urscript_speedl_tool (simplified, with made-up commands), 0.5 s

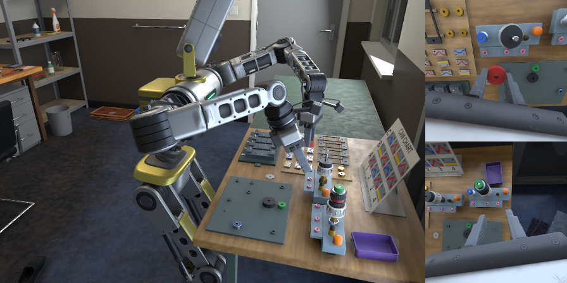R 227 424 759, 47 88 -3, -6 0 -100, 38. L 328 511 1069, 1 100 0, -53 1 -85, 32. Base. Camera 703, -1 43 90, 100 2 0

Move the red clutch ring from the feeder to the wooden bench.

right: speedl(in_tool([0.000, 0.000, 0.000, 0.00, 0.00, 0.00]), a=5)
right: rq_move(167)
left: speedl(in_tool([-0.121, -0.027, 0.202, 0.00, 0.00, 0.00]), a=5)
left: rq_move(203)
set_base([0.000, 0.000, 0.000])
